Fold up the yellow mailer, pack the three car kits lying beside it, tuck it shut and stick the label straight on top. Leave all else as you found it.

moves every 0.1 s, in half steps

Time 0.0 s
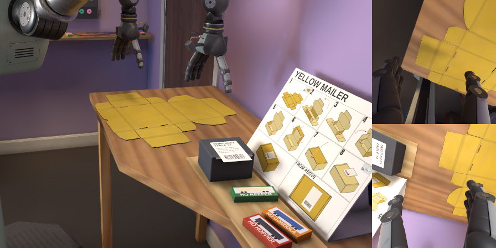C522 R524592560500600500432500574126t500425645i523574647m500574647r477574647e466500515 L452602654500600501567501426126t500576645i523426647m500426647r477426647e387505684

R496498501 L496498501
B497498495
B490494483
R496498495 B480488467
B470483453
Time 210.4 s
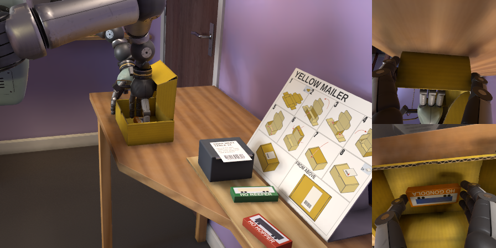C522 R471632578501600500469500595109t500436645i523561647m500562647r477562647e478529511 L463631604525565428595500533126t500584640i523425645m500422644r477420643e376546667

R493432496t500496500i500505500m500504500r500505500
R489414491t500492500i500508500m500508500r500508500
R485424467t500492500i500509500m500508500r500508500
R484446440t500494500e510458445
R486466417
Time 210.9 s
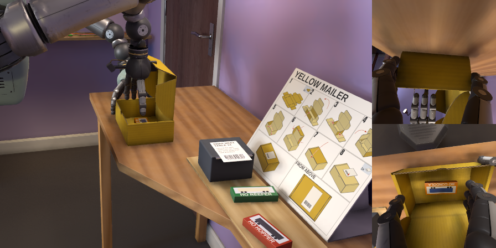C522 R469615572500600500469500595126t500428645i523572647m500572647r477572647e479517501 L463631604525564428595500532126t500584640i523425645m500422644r477420643e376546667

R491480401
R507492396
R522496399
R530498396e513496403
R532500396e506496401
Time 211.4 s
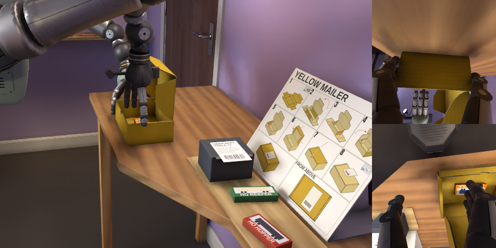C522 R473612542500600500469500595126t500426645i523572647m500572647r477572647e485515475 L463631604525565428595500532126t500584640i523425645m500422644r477420643e376546667

R538500396e500500401
R547500398500498500500
R561498398500496500500
R570500400498494501500
R576500400498494499500e481508416
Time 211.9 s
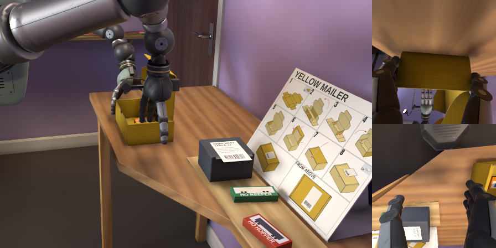C522 R489613515499600500466499594126t500426645i523572647m500572647r477572647e483517447 L463631604525565428595500532126t500584640i523425645m500422644r477420643e376546667

R577498402499494498500e476508421
R574498401500494500500e475512430
R574500401500494500500e475512440
R577498402499494498500
R575498403499494498500 Li500504502m500505503r500503502
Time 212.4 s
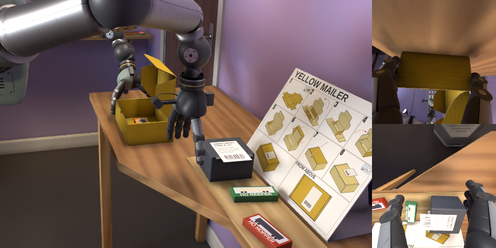C522 R510612488500600501461499592126t500426645i523572647m500572647r477572647e476519427 L463631604525565428595500532126t500584640i523425645m500422644r477420643e376546667

R574500401498494499500
R575500403499492498500
R576498405500492500500e495504489
R576498405500494500500
R576498405499494498500
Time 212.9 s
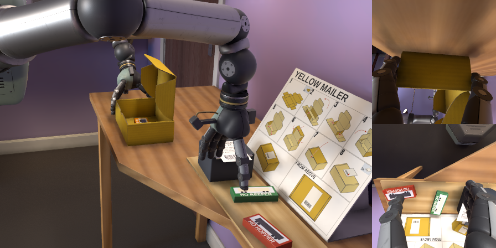C522 R532612462499600501455499589126t500426645i523572647m500572647r477572647e473522420 L463631604524565428595500532126t500584640i523425646m500421644r477420643e376546667

R573500403499494498500
R574502405499494498500e521502530
R571508412498494499500
R553528436
R533554460499498498500
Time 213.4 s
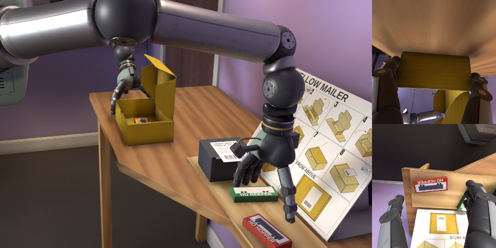C522 R549615441499600500451499587126t500426645i523572647m500572647r477572647e478525427 L463631604524565428595500532126t500584640i523425646m500421644r477420643e376546667

R513562480499498498500e516546506
R500552494
R498528499
hold
hold
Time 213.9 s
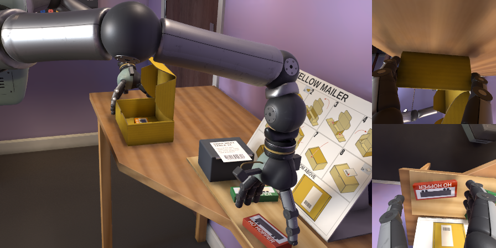C522 R551626438500600500450500587126t500426645i523572647m500572647r477572647e480532427 L463631604524565428595500532126t500585640i523425646m500421644r477420643e376546667

R496498501
hold
R498500501
R499510502
R497522505499498498500
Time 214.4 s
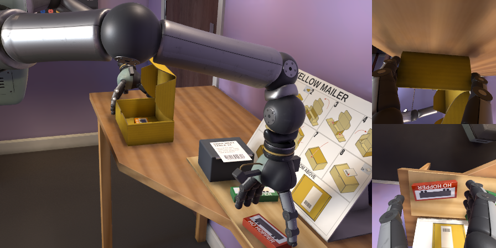C522 R551628439500600500450500587126t500426645i523572647m500572647r477572647e480533427 L463631604524565428595500532126t500584640i523425646m500421644r477420643e376546667

R497530505e507530502
R497532503500498500500e507530504
R498526499500498500500
R498516499
R498506501
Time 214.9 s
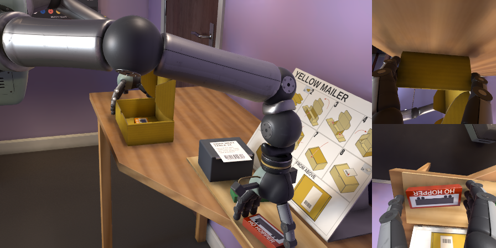C522 R551635439500600500449500586126t500426645i523572647m500572647r477572647e481538427 L463631604524565428595500532126t500585640i523425646m500421644r477420643e376546667

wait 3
Rt500503500i500497500m500497500r500497500
Rt500506500i500494500m500494500r500493500
Rt500509500i500491500m500491500r500491500
Rt500510499i500490499m500490499r500490499
Rt500509499i500491499m500491499r500496499
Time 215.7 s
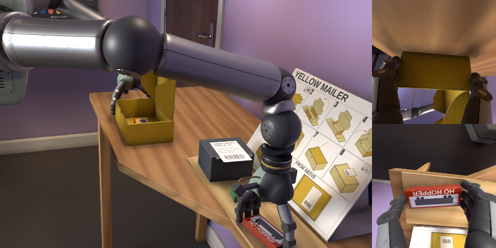C522 R551635439500600500449500586107t500436645i523561647m500561647r477561647e481538427 L463631604524565428595500532126t500585640i523425646m500421644r477420643e376546667

Rt500507500i500497500m500497500r500496500
Rt500498501i500500501m500500501r500499501
Rt500502502i500498501m500498501r500496501
Rt500506502i500495501m500495501r500494501
Rt500508502r500495501
Rt500510501i500493500m500493500r500493500
Rt500510501
Rt500510501
hold
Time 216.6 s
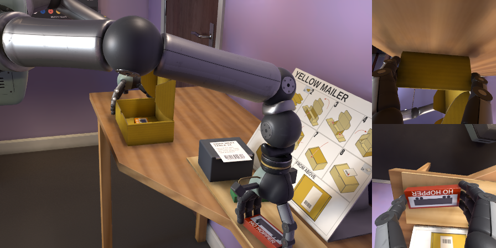C522 R551635439500600500449500586105t500436645i523558647m500558646r477558646e481538427 L463631604524565428595500532126t500585640i523425646m500421644r477420643e376546667

Rr500495501
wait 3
R498484501
R498464501
R496438501
R494418502
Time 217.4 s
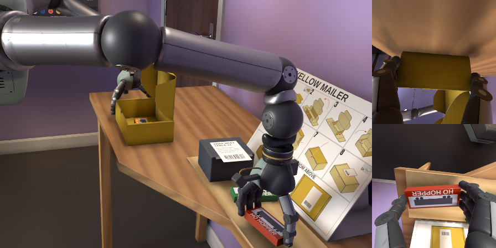C522 R551628439500600500449500586105t500436645i523558646m500559646r477558646e480535426 L463631604524565428595500532126t500584640i523425646m500421644r477420643e376546667

R490410509
R481420520
R460450544501504502500
R441480566501506502500e482484480
R433494574498504501500e482488480
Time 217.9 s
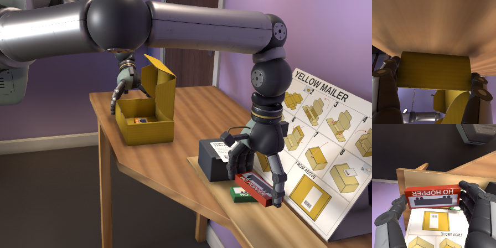C522 R543612448500600500451500587105t500436645i523558646m500559646r477558646e475527422 L463631604524565428595500532126t500585640i523425646m500421644r477420643e376546667

R429498580500504500500e486484487
R427498580500506500500e490484494
R428498578501506502500e499490502
R430500579501506502500e504496507
R432500579e507486517
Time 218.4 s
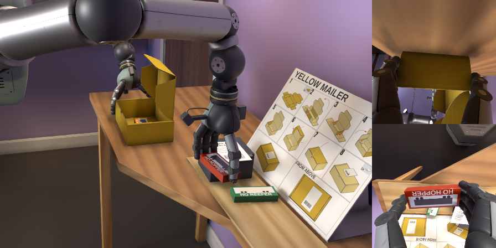C522 R525612468501600499455501589105t500436645i523558646m500559646r477558646e472524419 L463631604524565428595500532126t500584640i523425646m500421644r477420643e376546667

R429498582502504499500e507476525
R429498580502506499500e510478528
R429498580501506502500
R429500580501506502500
R430500579501506502500
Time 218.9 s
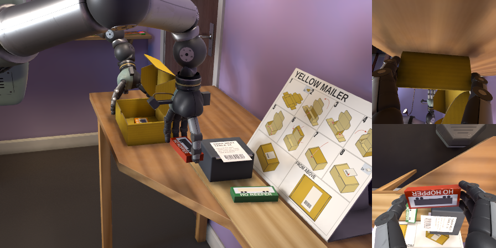C522 R504612492501600499460501592105t500436645i523558646m500559646r477558646e476519427 L463631604524565428595500532126t500584640i523425646m500421644r477420643e376546667

R429498580500506500500
R430498579502504499500e521484563
R429498580502504501500
R429498580501506502500
R432500579500506500500
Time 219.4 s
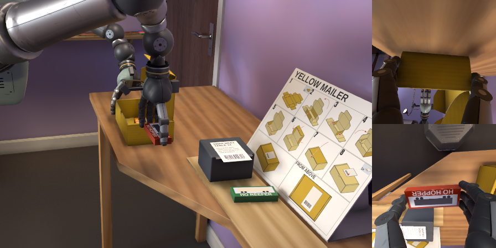C522 R485612514500600499464501593105t500436645i523558646m500559646r477558646e482515444 L463631604524565428595500532126t500585640i523425646m500421644r477420643e376546667

R441500587502504499500e517490591
R450502590502504501500e512492596
R459502594
R464500597500502500500 Lt500493504i500503501
R467502598500502500500
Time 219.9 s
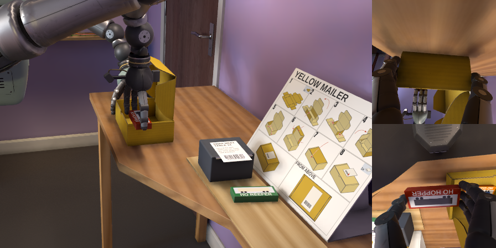C522 R472613539500600499468501595105t500436645i523558646m500559646r477558646e484514472 L463631604524565428595500532126t500585640i523425646m500421644r477420643e376546667

R469502598502502499500
R471502599502502499500e483504598
R479502597502502499500e476504596
R502504597e474508588
R524506589
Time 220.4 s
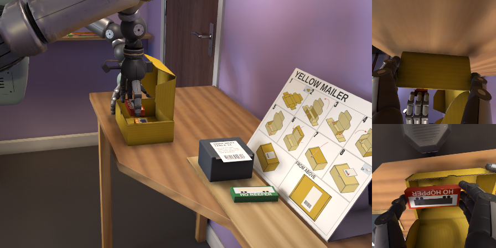C522 R467614567501600499469501595105t500436645i523558646m500559646r477558646e479515498 L463631604525565428595500532126t500585640i523425646m500421644r477420643e376546667

R530504571
R524502549
R513500523
hold
hold
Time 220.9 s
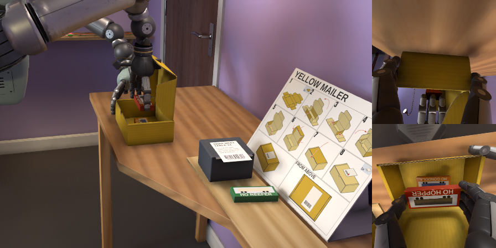C522 R472615579501600500469501595105t500436645i523558646m500559646r477558646e476518508 L463631604525565428595500532126t500585640i523425646m500421644r477420643e376546667

hold
R499498498
R499506498500502500500
R499518498
R499534498
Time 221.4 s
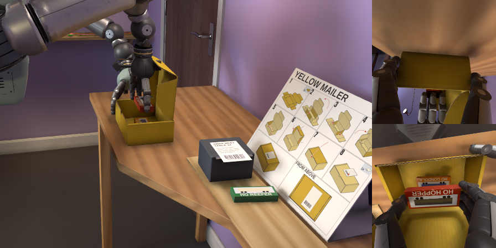C522 R472617579501600500470501595105t500436645i523558646m500559646r477558646e476519509 L463631604525565428595500532126t500585640i523425646m500421644r477420643e376546667

R499552498
R499558498
R499550496
R499534496
R499520496
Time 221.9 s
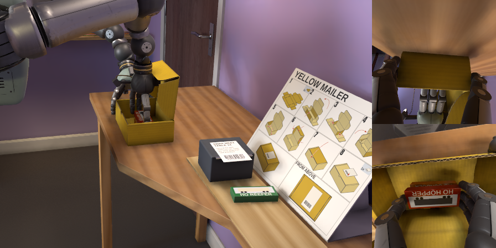C522 R472630579501600500470501595105t500436645i523558646m500559646r477558646e478527511 L463631604525565428595500532126t500585640i523425646m500421644r477420643e376546667

R499510498501500502500
hold
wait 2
Rt500505501i500497501m500497501r500497501
Rt500499500i500500501m500500501r500500501
Ri500501500m500501500r500501500
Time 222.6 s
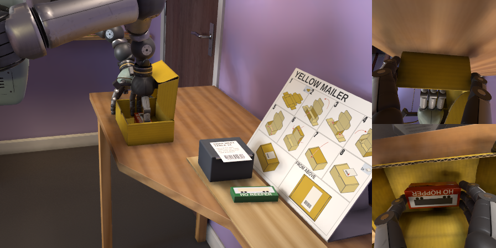C522 R472631579501600500470500595107t500435645i523559647m500560647r477560647e478528511 L463631604525565428595500532126t500585640i523425646m500421644r477420643e376546667

hold
Rt500499500i500501499m500501499r500501499
Ri500501500m500501500r500501500
Rt500495500i500505500m500505500r500505500
Rt500493500i500509500m500508500r500509500
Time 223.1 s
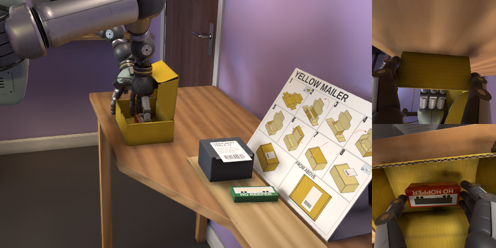C522 R472631579501600500470500595115t500431645i523563646m500564646r477563646e478528511 L463631604525565428595500532126t500585640i523425646m500421644r477420643e376546667

Rt500494501i500511500m500510500r500510500
Rt500496500
hold
hold
R499498498
R499496498
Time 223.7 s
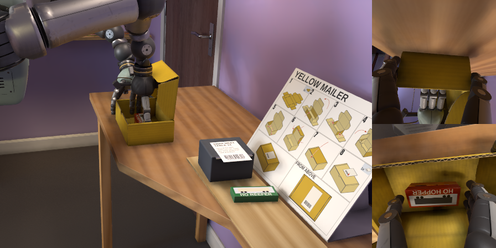C522 R472631579501600500470500595126t500426645i523573646m500572646r477572646e478528511 L463631604525565428595500532126t500585640i523425646m500421644r477420643e376546667

R499492496
R499490496
R495470497e494478500
R491440496
R488430495
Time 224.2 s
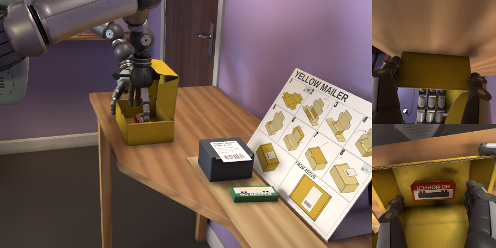C522 R471622579501600500470500595126t500426645i523573646m500572646r477572646e477523509 L463631604525565428595500532126t500585640i523425646m500421644r477420643e376546667

R490444494
R493466496
R497484497
hold
hold
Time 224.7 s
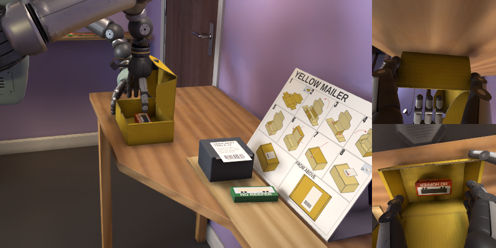C522 R470616578500600500470500595126t500426645i523573646m500572646r477572646e476518508 L463631604525565428595500532126t500585640i523425646m500421644r477420643e376546667

hold
hold
hold
R501500496
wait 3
R496496476t500504500i500496500m500497500r500497500
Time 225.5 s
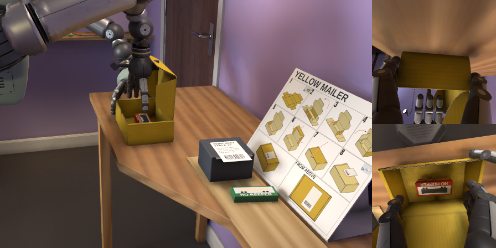C522 R470616577500600500470500595126t500426645i523572646m500572646r477572646e476518508 L463631604525565428595500532126t500585640i523425646m500421644r477420643e376546667

R491490453t500504501i500497501m500497501r500497501
R488486425t500501500i500499500m500498500r500499500e520482438
R489484406t500501500i500499500m500499500r500499500
R503488398t500504502i500497501m500497501r500497501
R520496397t500501500i500499500m500499500r500499500
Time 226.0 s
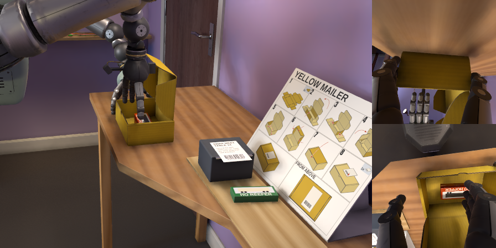C522 R469613555500600500470500595121t500430646i523568647m500568647r477568647e482515489 L463631604525565428595500532126t500585640i523425646m500421644r477420643e376546667

R528498397e515496405
R530498398500498500500t500499499m500501500e507494403
R537498401500494500500e503498404
R548500402498486501500m500501500r500501500e499504405
R569500411498470501500e493502415
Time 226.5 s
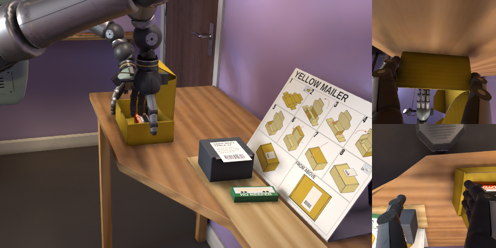C522 R481613528500600500462500592122t500430645i523569647m500569647r477569647e484514461 L463631604525565428595500532126t500585640i523425646m500421644r477420643e376546667

R586500419500454500500e488502427
R593498423500448500500
R597498424499446498500
R595500424499444498500
R595500424499444498500e490500470
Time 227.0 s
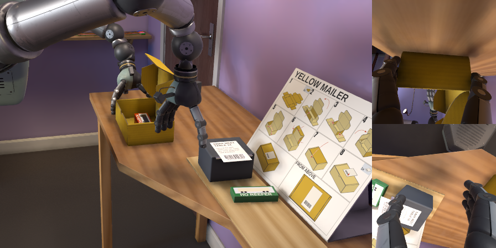C522 R507613507500600500423500563122t500430645i523569647m500569647r477569647e481515443 L463631604525565428595500532126t500585640i523425646m500421644r477420643e376546667

R595500424499444498500e490494480
R597498424499444498500
R597498424500442500500 Lm500504501
R597498424500442500500e509518502
R595500424501444498500
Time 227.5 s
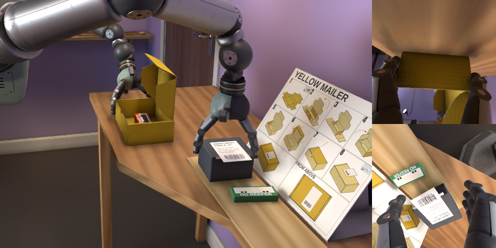C522 R531613489499600500402499521122t500430645i523569647m500569647r477569647e480516439 L463631604525565428595500532126t500585640i523425646m500422644r477420643e376546667

R591500425501446498500e515522519
R573498443499456498500e518524526
R553498459499468498500e514514527
R526498481499484498500e507504519
hold
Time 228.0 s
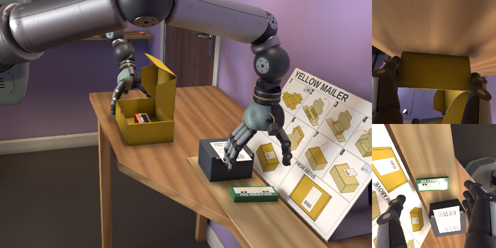C522 R549613475499600501401500486122t500430645i523569647m500569647r477569647e483520444 L463631604525565428595500533126t500585640i523425646m500422644r477420643e376546667

hold
R498498499499500498500
hold
hold
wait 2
R496500501
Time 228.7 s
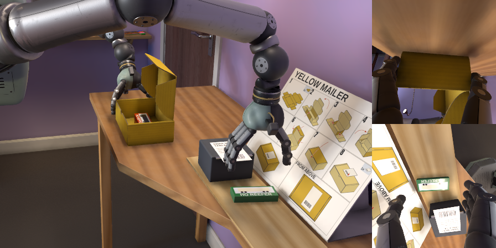C522 R549613475500600500401500486122t500430645i523569647m500569647r477569647e483520444 L463631604525565428595500533126t500585640i523425646m500422644r477420643e376546667

hold
hold
hold
R498512499
R499530498e509526504
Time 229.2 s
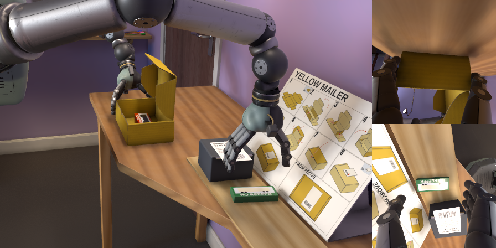C522 R549615476500600500401500486122t500430645i523569647m500569647r477569647e483520443 L463631604525565428595500533126t500585640i523425646m500422644r477420643e376546667

R501550498e516544504
R501560496
R501562496500502500500
R501558496e511546503
R499546498e509540502 Lt500493503m500505502
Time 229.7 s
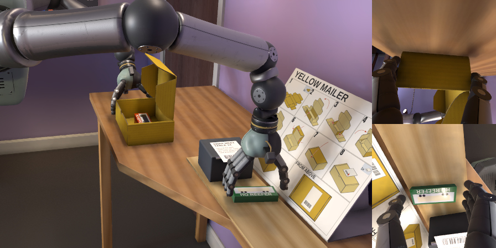C522 R550631475500600500401500487122t500430645i523569647m500569647r477569647e486532443 L463631604525565428595500533126t500585640i523425646m500422644r477420643e376546667

R499532496e505524503
R498520499e504514505
R498512499e504510507
R498504501e504508507
hold
